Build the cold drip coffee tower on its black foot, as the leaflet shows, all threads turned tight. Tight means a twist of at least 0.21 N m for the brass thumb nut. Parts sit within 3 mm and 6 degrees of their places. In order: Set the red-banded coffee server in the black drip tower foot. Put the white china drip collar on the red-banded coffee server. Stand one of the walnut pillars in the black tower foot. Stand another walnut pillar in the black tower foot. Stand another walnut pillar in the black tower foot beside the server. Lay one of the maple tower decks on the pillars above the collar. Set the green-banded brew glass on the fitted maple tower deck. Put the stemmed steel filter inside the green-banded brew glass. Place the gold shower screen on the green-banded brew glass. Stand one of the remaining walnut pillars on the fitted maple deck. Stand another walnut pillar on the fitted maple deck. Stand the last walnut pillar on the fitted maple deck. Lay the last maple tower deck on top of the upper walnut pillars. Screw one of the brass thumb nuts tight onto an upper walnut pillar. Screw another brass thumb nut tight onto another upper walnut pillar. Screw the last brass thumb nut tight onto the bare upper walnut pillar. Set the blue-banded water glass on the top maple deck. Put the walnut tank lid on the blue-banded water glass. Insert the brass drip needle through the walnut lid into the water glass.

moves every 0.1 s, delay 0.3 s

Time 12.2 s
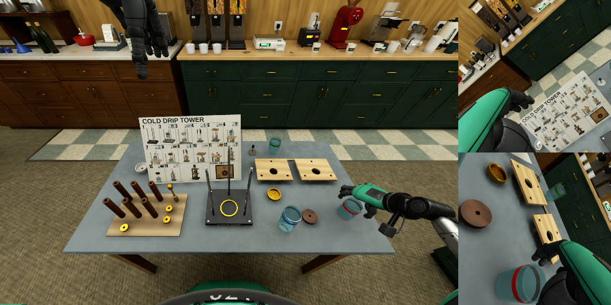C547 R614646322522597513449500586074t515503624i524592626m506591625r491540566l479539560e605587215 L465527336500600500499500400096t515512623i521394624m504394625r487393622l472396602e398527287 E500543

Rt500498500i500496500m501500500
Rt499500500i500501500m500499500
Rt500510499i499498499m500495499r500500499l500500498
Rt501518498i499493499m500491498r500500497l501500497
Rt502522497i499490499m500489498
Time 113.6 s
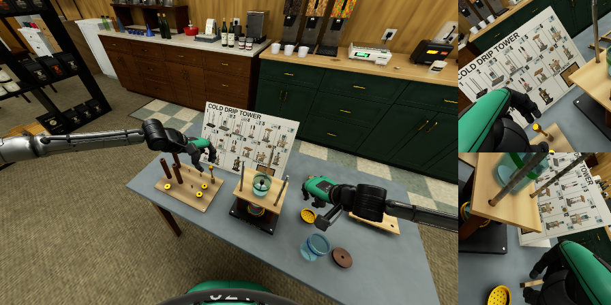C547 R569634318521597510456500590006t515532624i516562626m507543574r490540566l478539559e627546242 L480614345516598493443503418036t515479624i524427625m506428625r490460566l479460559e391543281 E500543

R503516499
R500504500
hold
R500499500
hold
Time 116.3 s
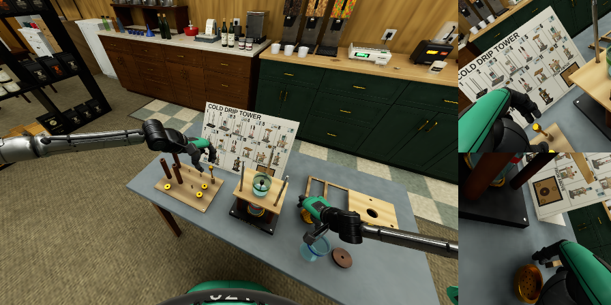C547 R575660317523597509465500594085t515498625i523598627m506596625r490540566l478539559e623558248 L480614345516598493443503418036t515479624i524427625m506428625r490460566l479460559e391543281 E500543

R500501500t500511500i500489500m500488500
R501501500t500510500i500487500m500490500
Rt500503500i500493500m500495500
R500500500t500503500i500495500m500496500
Rt500502500i500499500m500499500
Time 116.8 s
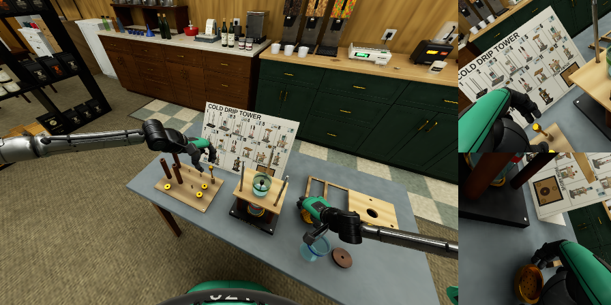C547 R575660317523597509465500594062t515509625i524588625m506584625r490540566l478539559e623558248 L480614345516598493443503418036t515479624i524427625m506428625r490460566l479460559e391543281 E500543

Rt500510499i500496500m500496499r500500498l501501498
R500494500t501518497i499492499m500492498r500500497
R500481500500501501500t501520497i499491499m500491498l501500497
R500466501t501521497i499488499m500488498r500500497l501500497
R499454500500502500500r500500497
R498448499t501520497l500500498
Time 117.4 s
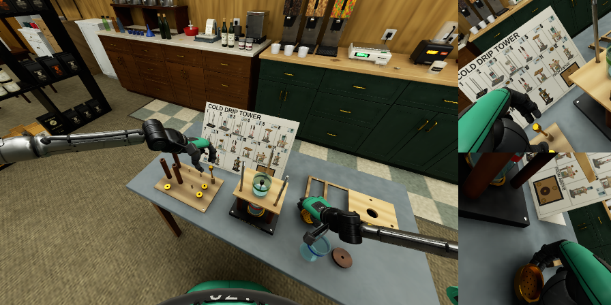C547 R575660317523597509465500594052t515513624i524581625m506579625r490540564l479540558e623558248 L480614345516598493443503418036t515479624i524427625m506428625r490460566l479460559e391543281 E500543

R498445500500502500500t501519497i499490499m499490498r500500497l500500498
R497445501500502500500t501517498i499491499m499491498l500500498
R494445501499502500500t501516498i499492499m500492498r500501497l500501498
R492446501499502500500t501515498l500501498
R489446502500503500500i500493499
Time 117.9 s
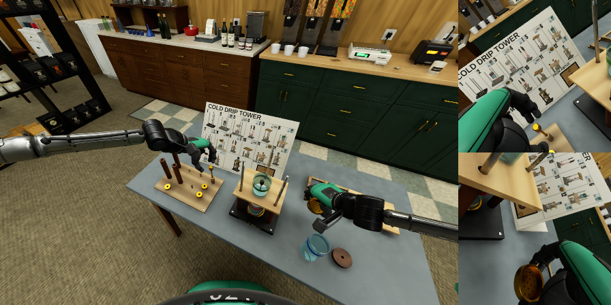C547 R574635318523597509468499595051t515513624i524579626m506578625r490540560l479539554e627546241 L480614345516598493443503418036t515479624i524427625m506428625r490460566l479460559e391543281 E500543

R485448503t500514498r500501499l500501499
R479450503500502500500m500493498
R471454505499503500500r500501499l500501499
R464460507t501516498r499501499e491512542
R459464507500502500500
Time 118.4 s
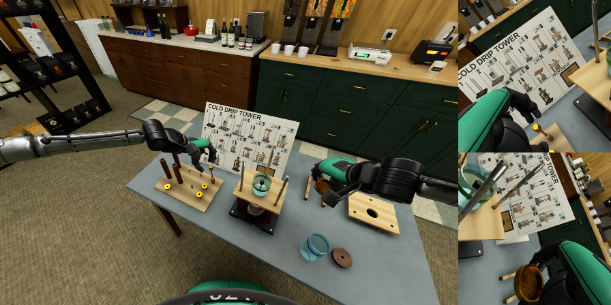C547 R569606318524597508472499596051t515513624i524579625m507578625r490541557l478541552e628538236 L480614345516598493443503418036t515479624i524427625m506428625r490460566l479460559e391543281 E500543

R458465506500502499500t501517498i499492499m500492498r500501499
R457466505500502499500
R457466505500502500500
R459471505500503500500e468498551
R463484505500503500500
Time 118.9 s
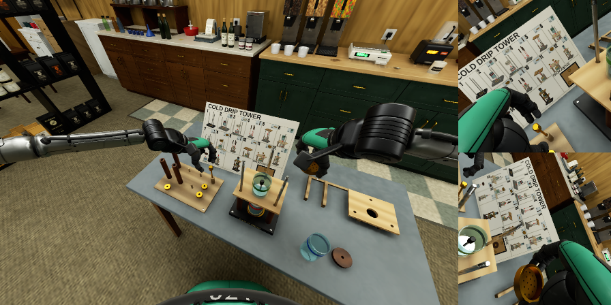C547 R550584321525597506475500597051t515513624i524579625m507578625r490542556l478542551e622544258 L480614345516598493443503418036t515479624i524427625m506428625r490460566l479460559e391543281 E500543

R468504504500503500500
R476527503500503500500
R484544502500503500500
R490551501
R495550500501502501500e497519497
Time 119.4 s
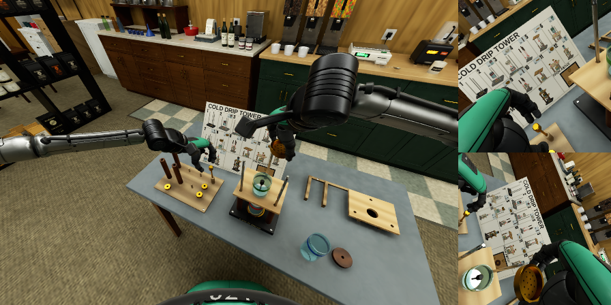C547 R530574324526597505480500598051t515513624i524579625m507578625r490543556l478542551e606545283 L480614345516598493443503418036t515479624i524427625m506428625r490460566l479460559e392543281 E500543

R498543499e498513496
R499530500500501500500e501512496
R500514500e500506498
hold
hold
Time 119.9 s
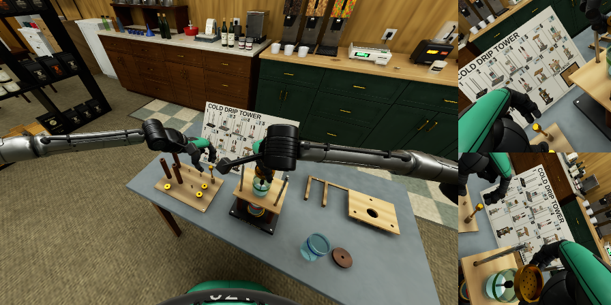C547 R524599324525597504485500599051t515513624i524579625m507578625r490543556l478542551e601555284 L480614345516598493443503418036t515479624i524427625m506428625r490460566l479460559e391543281 E500543

hold
R500500500501500500500t502517498
R501501500
R501503499
R500504499
R500504500
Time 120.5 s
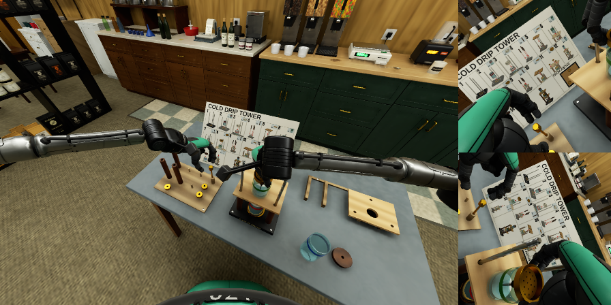C547 R524603324526597504485500599051t515513624i524579625m507578625r490543556l478542551e601557284 L480614345516598493443503418036t515479624i524427625m506428625r490460566l479460559e391543281 E500543

R500504500
R500505500
R500505500
hold
hold
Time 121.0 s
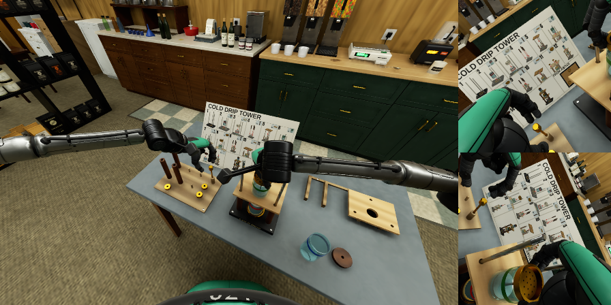C547 R525605324526597504485500599051t516513624i524579625m507578625r490543556l478542551e601558283 L480614345516598493443503418036t515479624i524427625m506428625r490460566l479460559e391543281 E500543

hold
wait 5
R500499500t501511499i499495500m500495499 L489500504501500501500t500504500i500496500m500496500
Rt500502500i500499500m500499500 L476500509502501503500
R500498500t500499500i500501500m500501500 L464501513502501505500
R500496499t500498500i500501500m500501500 L458501516502501505500
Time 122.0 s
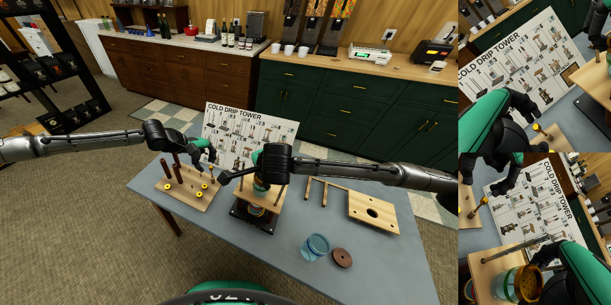C547 R525606324526597504485500599051t516513624i524579625m507578625r490543556l478542551e601558283 L480614345516598493443503418036t515479624i524427625m506428625r490460566l479460559e391543281 E500543

R500484499t500498500i500502500m500502500 L455501517503502506500
R500471500t500498500i500503500m500503500 L455502517503502506500
R502457501t500494500i500507500m500508500r500498502l500499502 L458506516503501505500e495497494
R504448502t499494500i500507500m500509500r500499503l500499503 L463511514503501505500
R509446505500500500500t499496500r500498507l501498506 L475516510
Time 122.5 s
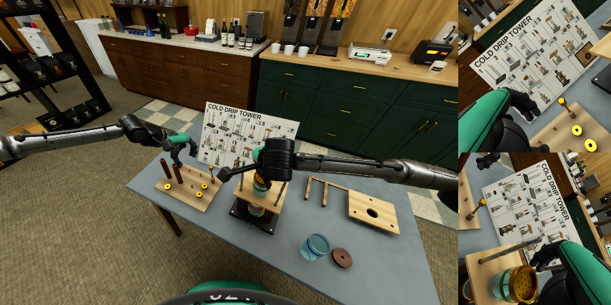C547 R525601324525597504485499599056t516510624i524581625m507580625r490543556l478542551e601557283 L458615354507600497441502419044t515482624i524423625m506424625r490460566l479460559e387542276 E500543

R515449509l500500504e508476498 L488520504500500502500
R525462515i500501500l500500502 L497513501
R534477520r500500502l500500502
R541498523r500500502
R544514525r500500502
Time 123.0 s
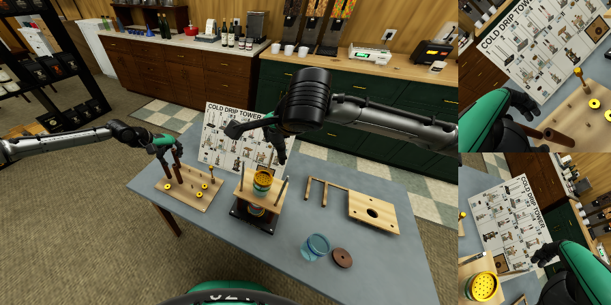C547 R530575327526597505485499599070t515504624i524589626m507589625r490540562l478540556e604547284 L444623359501600500440500420044t515482624i524423625m506424625r490460566l479460559e386543274 E500543

R544522526r500500502l500500501
R544524527l500500501
R543525526
R543525526l501499501
R544524526l501499501
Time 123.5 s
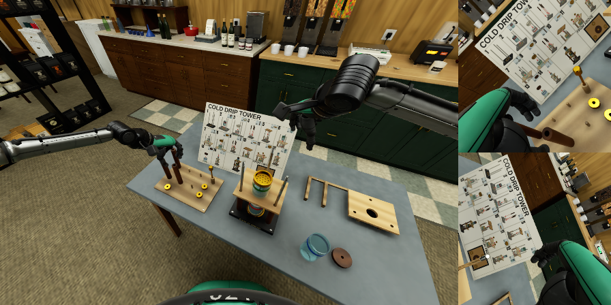C547 R552579341526597504485500599070t515504624i524589626m507589625r490540565l478540558e615545272 L444623359500600500440500420044t515482624i524423625m506424625r490460566l479460559e386544274 E500543

R544524526
R543524526e504498493
R541523525e502500496
R536519522
R527516516
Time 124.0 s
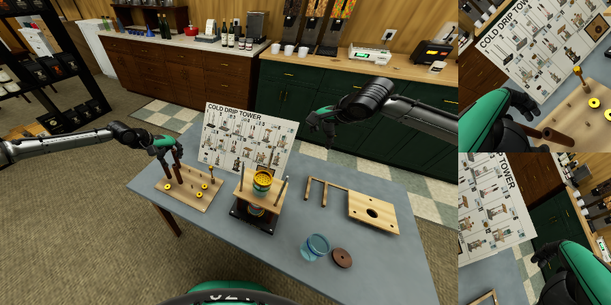C547 R575592355525597504485500599070t515504624i524589626m507589625r490540566l479539559e620547262 L444623359500600500440500420044t515482624i524423625m506424625r490460566l479460559e386544274 E500543

R515509509
L500500500
hold
hold
hold
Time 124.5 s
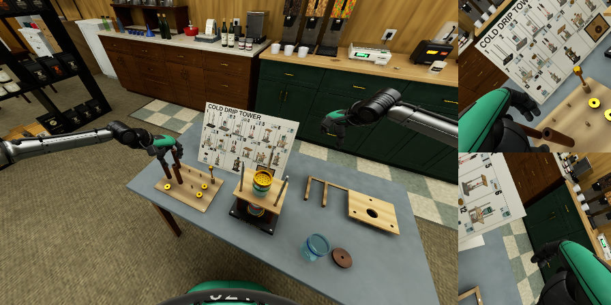C547 R590600364525597504485499599070t515504624i524589626m507589625r490540566l479539559e620548262 L444623359500600500440500420044t515482624i524423625m506424625r490460566l479460559e386544274 E500543

hold
L500510500
L500520500501500500500
L500525499
L500522500
L500514500
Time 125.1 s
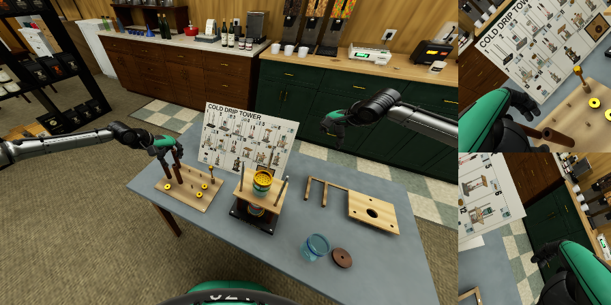C547 R590600364525597505485499599070t515504624i524589626m507589625r490540566l479539559e620548262 L444624360500600500440500420044t515482624i524423625m506424625r490460566l479460559e386544275 E500543

hold
hold
hold
hold
Lt500496500i500503500m500503500
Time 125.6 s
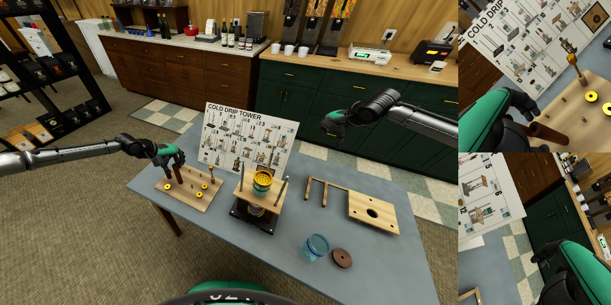C547 R590600364525597505485499599070t515504624i524589626m507589625r490540566l479539559e620548262 L444634359500600501440501420044t515483624i524423625m506424625r490460566l479460559e388548276 E500543

L500501500t500491500i500508500m500509500
Lt500487500i500512500m500512500
L500501499499500500500t500489500i500512500m500512500
Lt500490500i500511500
Lt501497499i499502499m500503499
Lt501495498i499502499m500502498r500500497l500500497
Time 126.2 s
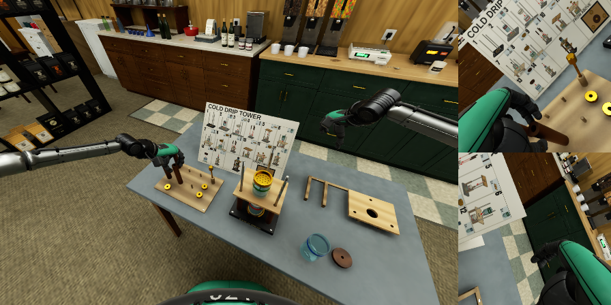C547 R590600364525597505485499599070t515504624i524589626m507589625r490540566l479539559e620548262 L444634359500600501440501420024t515473624i524433625m506433626r490460566l479460559e388548276 E500543

Li499501499m500502499
L499498500t501494499i499505500m500504500r500500497
L500485500t500497500i500504500m500503500r500500497l500500498
L501470500l500499498
L503457499t500496499r500499498
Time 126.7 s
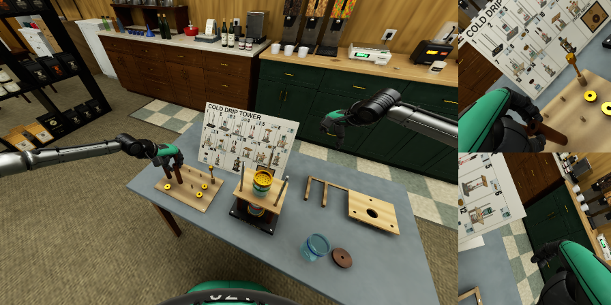C547 R590600364525597505485499599070t515504624i524589626m507589625r490540566l479539559e620548262 L444634359500600500440500420015t515468624i524437625m506438625r490460563l479460557e388548276 E500543

L508449499t500495499e493481494
L519450499e498481500
L529455498t501494499e504484507
L537459498500499500500t501495499r500499499l501500499e508486511
R500500500500500501500 L541463498e512487515
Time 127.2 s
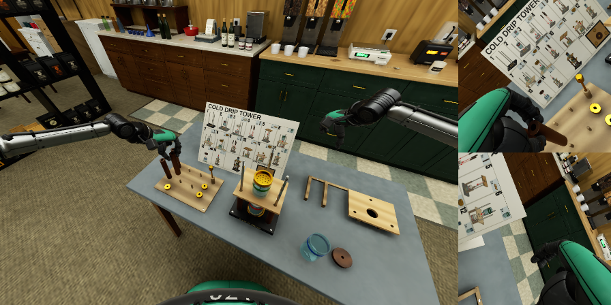C547 R590600364525597505485499599070t515504624i524589626m507589625r490540566l479539559e620548262 L447614359500600501441501420015t515469624i524438626m507440625r490459560l478459555e385542274 E500543

L544466497e515486517
L545469497m500501500
L546469496500499500500
L546471494
L546470491e522485517
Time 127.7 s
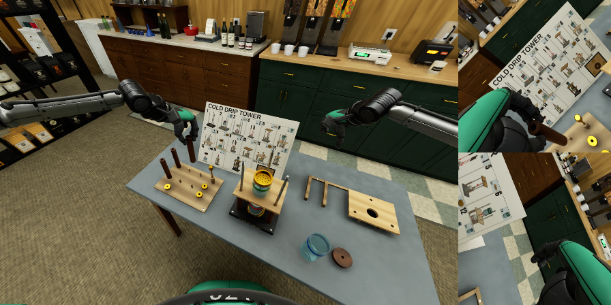C547 R590600364525597505485499599070t515504624i524589626m507589625r490540566l479539559e620548262 L468593358500600501441501419015t515469625i524438626m507440625r490458559l479459554e390534280 E500543

L545470488500499499500e525482517
L543470484
L541470480500499500500
L540469477
L538470474
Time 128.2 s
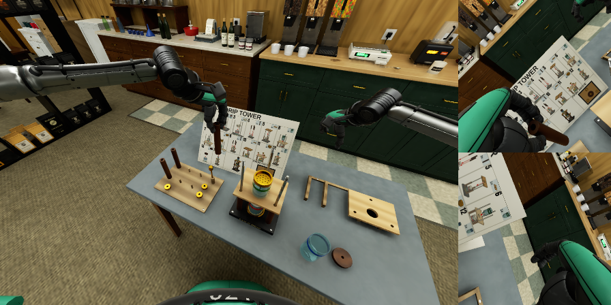C547 R590600364525597505485499599070t515504624i524589626m507589625r490540566l479539559e620548262 L493577352501600500443501418015t515469624i524438626m507439626r490458559l479459554e402526290 E500543

L536471471500499500500e524479506
L534471468e524478504
L533471465e524478502
L531474463499499500500i499503499m500502499e524480501
L531475463t500493498i499505498m500504498e526480500
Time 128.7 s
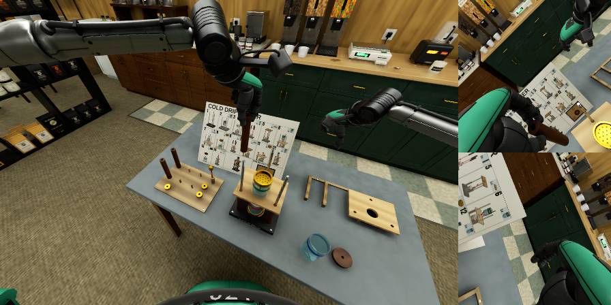C547 R590600364525597505485499599070t515504624i524589626m507589625r490540566l479539559e620548262 L514561338500600500444500417015t515469624i524438626m507439626r490458559l479459554e415517295 E500543

L532480462e528481499
L529493464500499500500t501492498r500500499l500500499
L525506470i499504499m499503499
L515518482
L506524492t501494499
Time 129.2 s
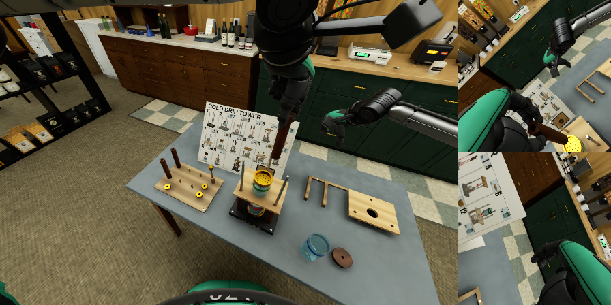C547 R590600364525597505485499599070t515504624i524589626m507589625r490540566l479539559e620548262 L531549318500600500445500416014t514469624i524439625m507440625r490458559l479459554e429505295 E500543

L501517498t501495499i500503499m500502500l500500501
Lr500500501
hold
hold
hold
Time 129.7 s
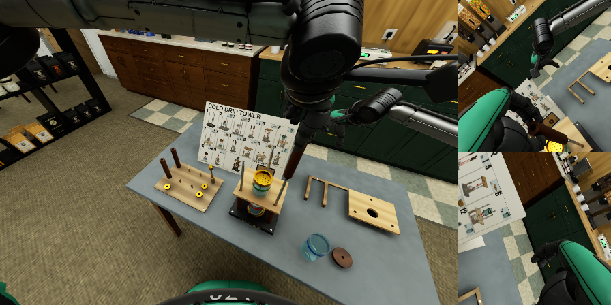C547 R590600364525597505485499599070t515504624i524589626m507589625r490540566l479539559e620548262 L537557311500600500446500416015t515469625i524438625m506440625r490459558l478459553e436506296 E500543

L501501501502500501500
L502502502503500502500
L502503501502500502500
L501504500
L500504499
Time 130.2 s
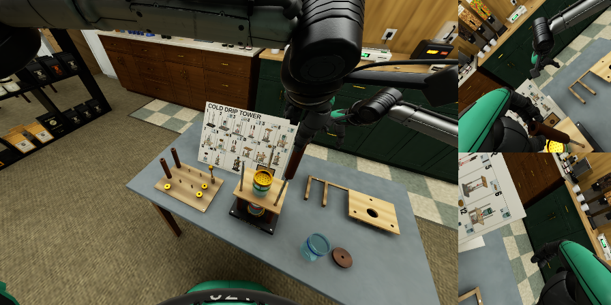C547 R590600364525597505485499599070t515504624i524589626m507589625r490540566l479539559e620548262 L537558311499600501446501416015t515469625i524438625m506440626r490459559l478459554e437505297 E500543

L500504499
L500505500
L500505500
hold
hold
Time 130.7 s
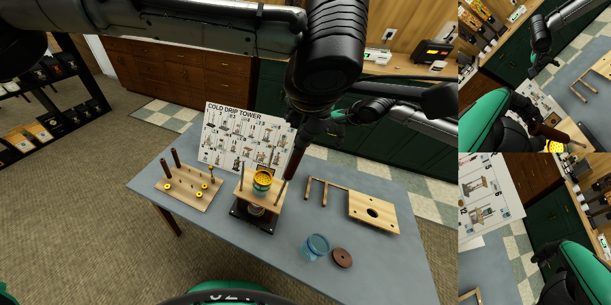C547 R590600364525597505485499599070t515504624i524589626m507589625r490540566l479539559e620548262 L537560312498600503446501416015t515469625i524438625m506440626r490459559l478459554e438506297 E500543

hold
L499502500
L499505500
L500510500e502500500
L500515500
L500522500
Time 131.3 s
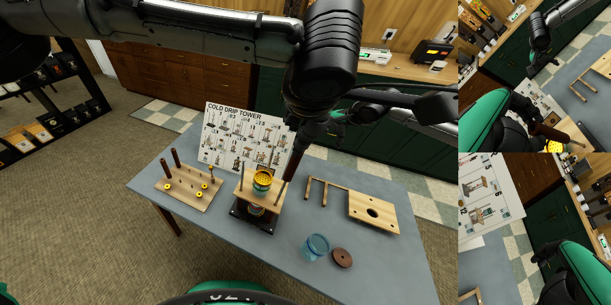C547 R590600364525597505485499599070t515504624i524589626m507589625r490540566l479539559e620548262 L537562312498600502446501416015t515469625i524438625m506440626r490459559l478459554e438506297 E500543

L500529500
L500535500t500494498i499504499
L499541500
L500543499e507517506
L500542499t501495499e508516505
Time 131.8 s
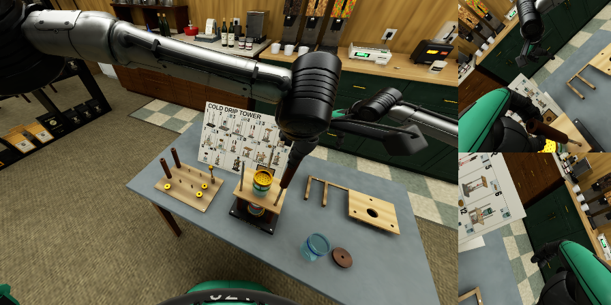C547 R590600364525597505485499599070t515504624i524589626m507589625r490540566l479539559e620548262 L537573312498600502446501416014t515468624i524438625m506441625r490459559l478459554e439510299 E500543

L500536499e509515504
L500529499t502495499
L500516499t502494499
Lt503493499i499504499m500502499
Lt503493498i499505499
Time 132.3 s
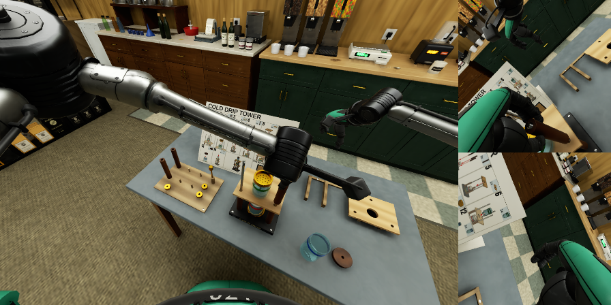C547 R590600364525597505485499599070t515504624i524589626m507589625r490540566l479539559e620548262 L537595312498600503446501416014t513468624i524438625m506441626r490459559l478459554e443519302 E500543

Lt502495499i499504499m500501499
Lt501496499i499503499
Lt500499500i500501500m500501500
L500498500t500501500i500499500m500500501
Lt500501500i500499500m500499500
L500496500t500502500i500498500m500498500
